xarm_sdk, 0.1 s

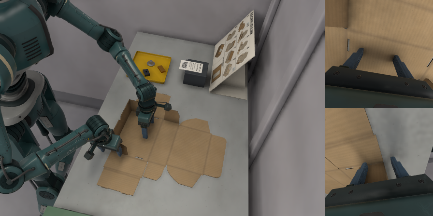R 373 -124 27, 15 22 -96, -97 22 -10, 62. L 502 24 16, 9 -2 -100, -18 -98 0, 80. Base. Camera 552 -803 1016, 0 69 -72, 99 9 8
right.set_servo_cartesian([372.7, -124.4, 27.3, -174.1, 14.3, -101.2])
right.set_gripper_position(478)
left.set_servo_cartesian([502.4, 23.9, 15.6, -180.0, -5.4, -10.5])
left.set_gripper_position(618)
base.move(0.0, 0.0, 0.0)

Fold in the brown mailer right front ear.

right.set_servo_cartesian([381.8, -103.6, 26.5, -173.7, 19.6, -101.0])
right.set_gripper_position(430)
left.set_servo_cartesian([502.2, 24.0, 6.7, -180.0, -5.5, -10.6])
left.set_gripper_position(619)
base.move(0.1, 0.0, 0.0)
